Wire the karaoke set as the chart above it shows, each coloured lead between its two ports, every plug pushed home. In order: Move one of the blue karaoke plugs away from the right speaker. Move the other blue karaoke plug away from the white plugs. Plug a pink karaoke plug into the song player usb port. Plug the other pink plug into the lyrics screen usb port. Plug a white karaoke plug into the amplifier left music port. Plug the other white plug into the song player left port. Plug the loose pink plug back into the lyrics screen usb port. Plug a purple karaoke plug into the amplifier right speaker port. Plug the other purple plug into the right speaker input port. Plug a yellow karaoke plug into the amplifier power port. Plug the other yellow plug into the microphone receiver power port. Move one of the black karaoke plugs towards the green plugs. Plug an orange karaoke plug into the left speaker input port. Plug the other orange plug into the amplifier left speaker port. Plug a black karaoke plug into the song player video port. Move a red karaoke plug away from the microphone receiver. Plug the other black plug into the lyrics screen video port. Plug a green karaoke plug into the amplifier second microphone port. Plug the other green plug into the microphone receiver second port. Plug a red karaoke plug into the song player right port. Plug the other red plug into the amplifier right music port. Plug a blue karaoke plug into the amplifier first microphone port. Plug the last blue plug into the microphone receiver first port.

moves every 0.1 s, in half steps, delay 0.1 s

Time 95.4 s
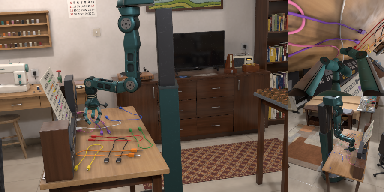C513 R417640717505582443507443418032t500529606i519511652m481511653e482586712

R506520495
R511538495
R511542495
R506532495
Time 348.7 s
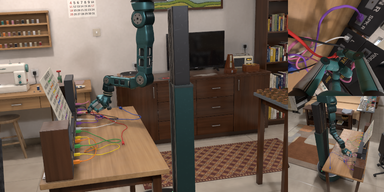C513 R405635754421560488440420491020t500530605i510506649m487508650e497580716

R464530494
R469526495
R482516496
hold
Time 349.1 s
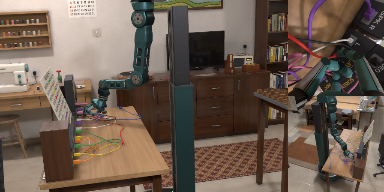C513 R398641753421560488440420491020t500530605i510506649m487508650e490579720

R501502494
hold
hold
hold
hold
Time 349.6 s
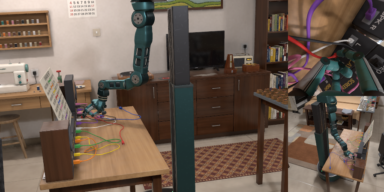C513 R398641753421560488440420491020t500530605i510506649m487508650e489579720

R502500496
hold
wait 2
R491502494
R485500493500500497500
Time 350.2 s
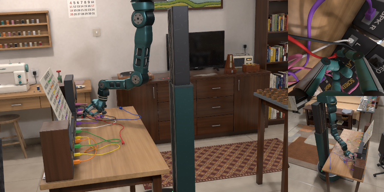C513 R398641753421561488440420491020t500530605i510506649m487508650e490579720

R482500493
R482500493500500497500
R482500493
R484500495
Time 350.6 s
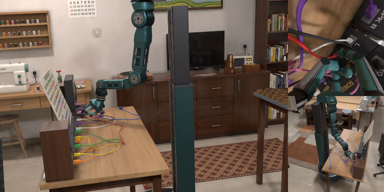C513 R395641753422562488439421491020t500530605i510506649m487508650e487578721

R482502493
R480500493
R477500492
R477500492
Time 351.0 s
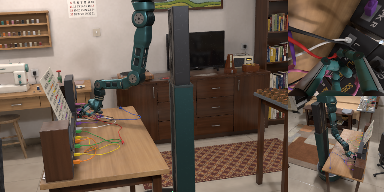C513 R393641753422562488439421491020t500530605i510506648m487507650e484578722

R472500493
R470500492
R470500492t500500501
R478500494
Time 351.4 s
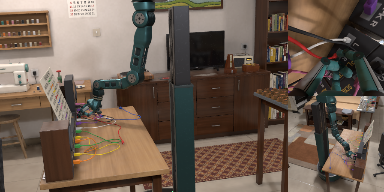C513 R391641752423562488438422491020t500530605i509505648m487507649e482578723

R486500495t500500502
R495500496
R503500498
R509502498
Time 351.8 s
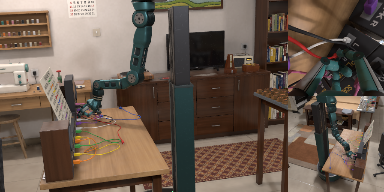C513 R391641752422562488439421491020t500530607i509505648m487507649e483578723

R509502498
R508502497
Rt500499498
hold
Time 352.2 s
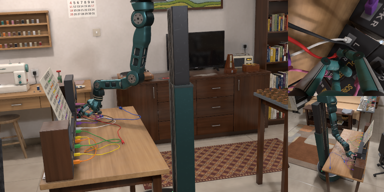C513 R391641752422562488439421491021t500530607i510506648m487508650e484578722

Ri499500497m501500498
Rt500500501i509505498m491505498
hold
R504500495i509505498m491505498
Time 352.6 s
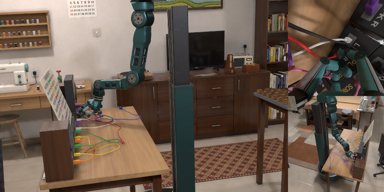C513 R392641753422562488439421491025t500529606i513508647m483510648e484578722

R501500494i510506502m495503502
Ri505503505m499500504
Rt500500499i500500504m502499504
Rt500500498i498499503
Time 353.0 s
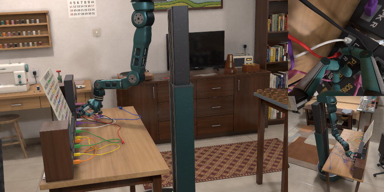C513 R392641752422562488439421491038t500529606i523513649m477513650e484578722

Ri498499502m502499501
hold
Rt500500501
hold
Rt500500502
R503500498
R519490499
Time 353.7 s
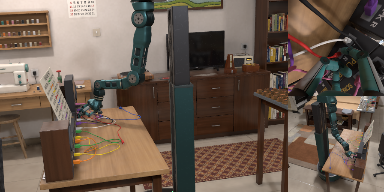C513 R392641752422562488439421491034t500529606i520512652m479512652e484578722

R536480498
R550472498
R558466497
R563464498
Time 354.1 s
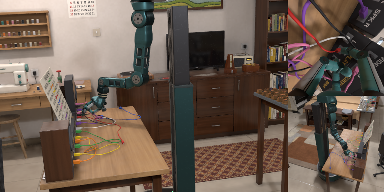C513 R400636753422562488439421491034t500529606i520512652m479512652e490579720

R568462498
R573454498
R578448495502500499500
R571454472501500494500
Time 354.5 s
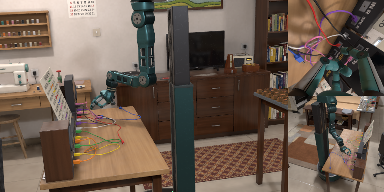C513 R415626754422562488439422491034t500529607i520512652m479512652e501580713

R559466442502500489500
R535488410502496486500
R514508391503490483500
R503520386504476485500
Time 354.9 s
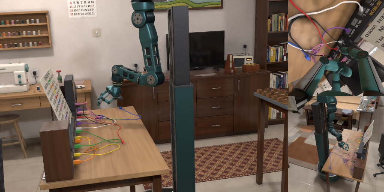C513 R427620741428568488433427489034t500529606i520512652m479512652e512578706

R504522388503462488500
R509524394501452492500
R514526398500446493500
R520526399501444494500
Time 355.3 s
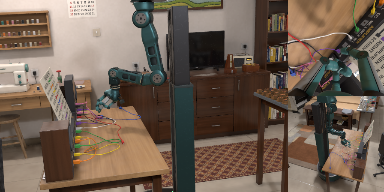C513 R429625719439574472433433468034t500529607i520512652m479512652e517578711

R524524398504446495500
R533522396504446495500
R539522394504446495500
R544522398502446496500
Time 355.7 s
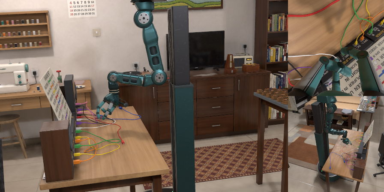C513 R436629698457577453449436443034t500529607i520512652m479512652e518578716

R547522401502446496500
R547524408505446496500
R548524413505446496500
R548524417503448498500
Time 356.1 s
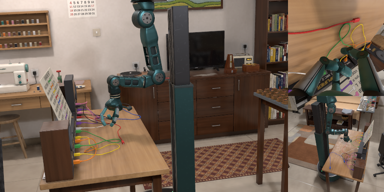C513 R447633679479579443474439425034t500529607i520512652m479512652e514578721

R550524423503448498500
R550524426504446499500
R549524432503448500500
R540522443502458499500
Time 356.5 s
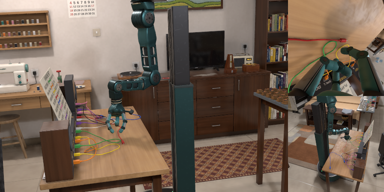C513 R458638663502581442504442419034t500529607i520512652m479512652e507579721

R529518459502470499500
R515512477502484499500
R506506491
hold
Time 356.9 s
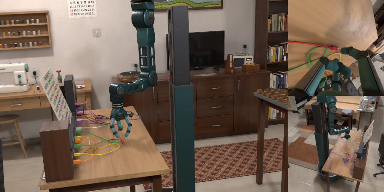C513 R463640656513582445519443420034t500529607i520512652m479512652e502579718

hold
hold
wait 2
R499506496
hold
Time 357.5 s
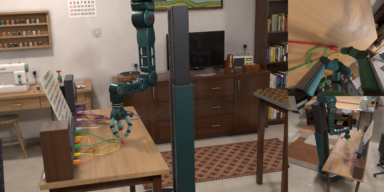C513 R464640657513582444519443420034t500529607i520512652m479512652e502579718

hold
R500504497
hold
R500514497
R500532497
R500540497500502500500
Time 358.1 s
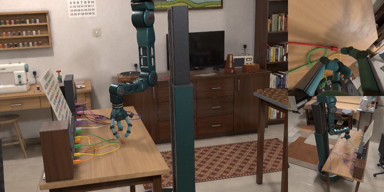C513 R464642657513582444519443420034t500529607i520512652m479512652e502579718

R500538497
R500528497
hold
hold
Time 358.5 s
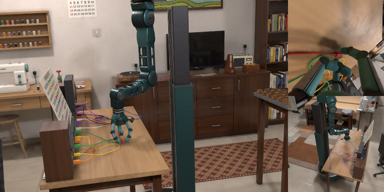C513 R464648657513582444518443420034t500529607i520512652m479512652e502580718

hold
hold
Ri488493498m511494499
Ri481489490m519489490
Ri481489489m519489489
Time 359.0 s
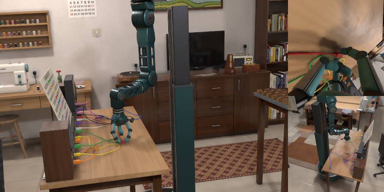C513 R464648657513582444518443420027t500529606i515509651m484509652e502580718

Ri482490488m518490488
Ri482490488m518490488
Ri483490488m518490488
hold
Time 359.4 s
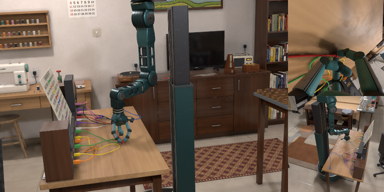C513 R464648657513582444519443420020t500529607i511506648m488507649e502580718

hold
Rt500500499
Rt500500498
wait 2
R499482496
R497458500500504500500
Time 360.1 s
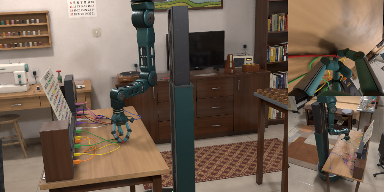C513 R464648657513582444518443420020t500529605i511506648m488507649e502580718

R483452517500518500500
R464458536499534498500
R454468549497544500500
R449478555497550500500
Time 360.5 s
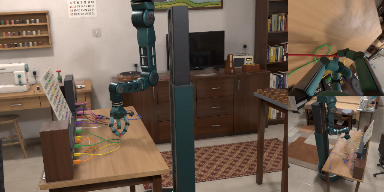C513 R460638661506582443508442419020t500529605i511506648m488507649e505579720

R447486556499552498500
R446490555500552500500
R444494556498552501500
R444498556498552501500
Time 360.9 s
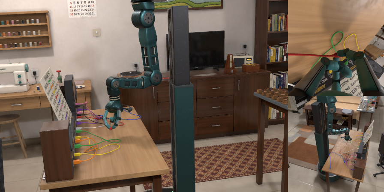C513 R448634673485581443478441422020t500529605i511506648m488507649e509579721

R444500556500554500500
R444502556500554500500
R446504555500552503500
R445506553500552503500
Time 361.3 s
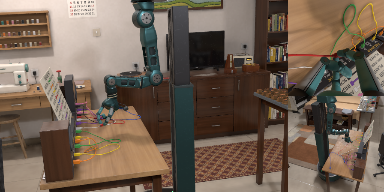C513 R436633686464580452451440437020t500529605i511506648m488507649e511579718

R445506553501552502500
R443508554501554502500
R443510554500554503500
R442512553500552503500
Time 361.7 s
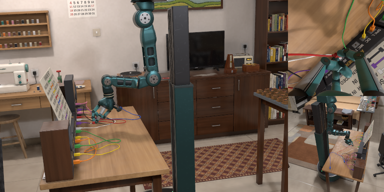C513 R424634700447579469432439460020t500529605i511506648m488507649e507579716

R439520542500544500500
R438528531500534500500
R448532513501520502500
R463530500
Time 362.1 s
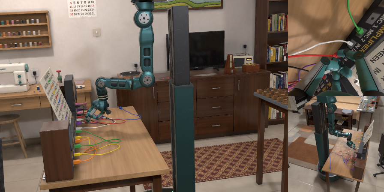C513 R411637710439578486423438484020t500529605i511506648m488507649e499580714

R481520491
R494508492
hold
hold
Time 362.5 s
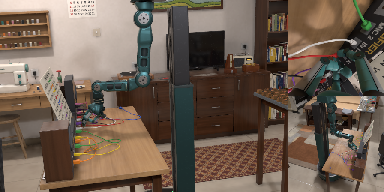C513 R406641711438578489423437486020t500529605i511506648m488507649e494579714

hold
hold
R491502494499502498500
R484502492
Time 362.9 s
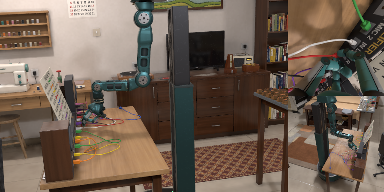C513 R406641710438578489423437486020t500529605i511506648m488507649e494579714

R480502493
R480502493
R481502494
R482502493
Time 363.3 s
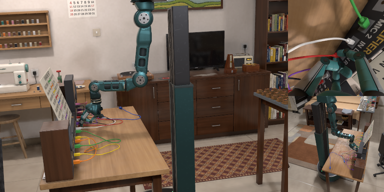C513 R402641710439578489423438487020t500529605i511506648m488507649e490579714

R478502491
R473502490
R471502491
R468500491
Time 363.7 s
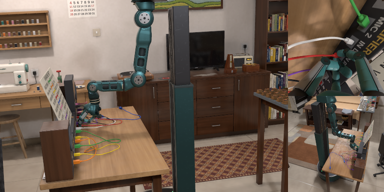C513 R400641709439579489422438487020t500529605i511506648m488507648e487579713

hold
hold
R487502492t500500501
R494502495
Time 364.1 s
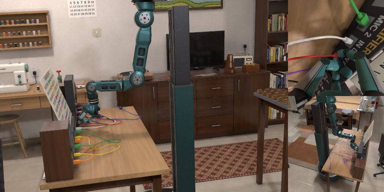C513 R399641709439579489422438487020t500529605i511506648m488507648e485578713

R502502496t500500502
R508502497
R508502497
hold
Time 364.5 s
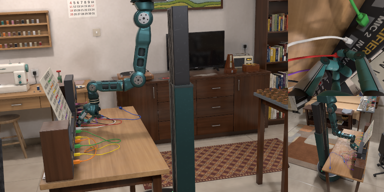C513 R399641709438578489423437487020t500529607i511506648m488507649e487579713

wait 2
Rt500500498i509505498m491505498
hold
Rt500500499i509505498m491505498
Rt500500501i509505501m492505501
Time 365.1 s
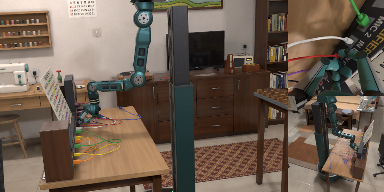C513 R400641709438578489423438487026t500529605i515509646m484509647e488579713

Ri503502504m498501504
Ri498499503m503498503
Ri496497503m505497503
Ri497498503m503498502
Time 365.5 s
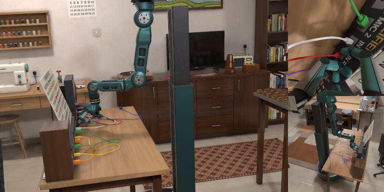C513 R400641709438578489423437487036t500529606i522512649m478513650e488579713

Rm501500502
hold
hold
R509482498
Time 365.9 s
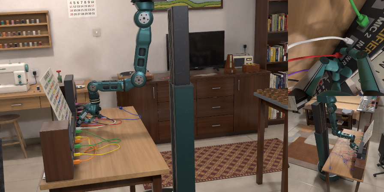C513 R400641709438578489423437487032t500529606i519511652m481511652e488579713

R521464505
R536462526501500502500
R551472549500500503500
R567486568499500506500
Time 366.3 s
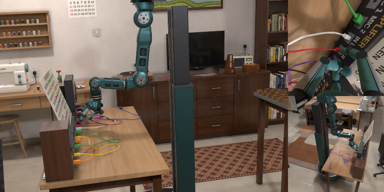C513 R404635712438578489423437487032t500529606i519511652m481511652e493579714

R573498573499500506500
R580504572501502504500
R581504567501502504500
R578508559501500504500
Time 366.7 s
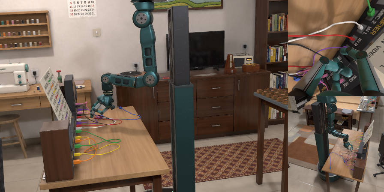C513 R420633728436576488425434488032t500529606i519511652m481511652e508579713

R577512555501500504500
R573514548501502504500
R569518546502502503500
R566520543502502503500
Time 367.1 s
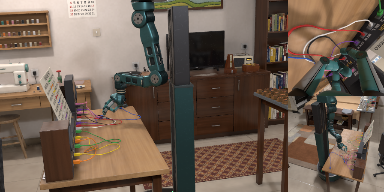C513 R436634741433573487428432488032t500529606i519511652m481511652e517577702

R565524541
R565524541501502502500
R563524538
R552522531501502502500
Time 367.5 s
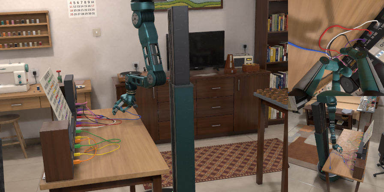C513 R450638750431571488430430488031t500529606i519511652m481511652e513576693

R539518523
R519512513
hold
R500504497
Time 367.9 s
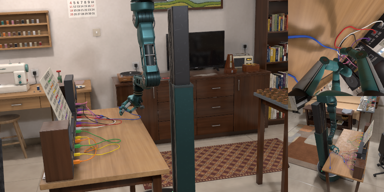C513 R459640756430570488430429489032t500529606i519511652m481511652e506576692

hold
R499506496
R499522498500498500500
R500536500500496500500
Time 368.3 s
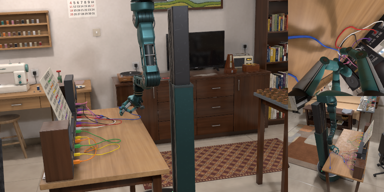C513 R459641756430571489430429489031t500529606i519511652m481511652e506576692

R499538498500496500500
R499532498
R499520498
hold
